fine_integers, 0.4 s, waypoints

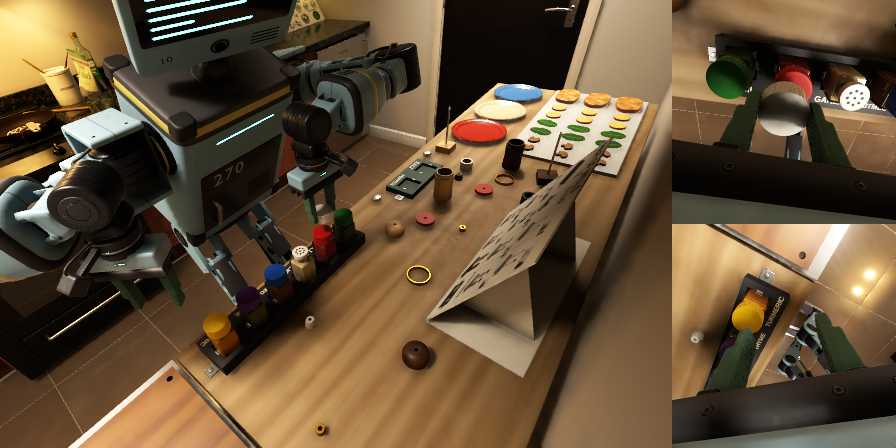R 343 -376 1039, 0 0 -100, -78 -63 0, 58. L 382 -14 994, 1 0 -100, -9 -100 0, 44. Base. Camera 843 -455 1479, -53 56 -64, 77 62 -10
34323,-37583,103939,-28343,13479,-40,5826,38214,-1377,99425,-31340,1466,-82,4388,0,0,0

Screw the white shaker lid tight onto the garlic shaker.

34250,-37596,103994,-28452,13526,-31,5826,38501,-9372,98225,-31452,289,-201,3507,18,-35,-1
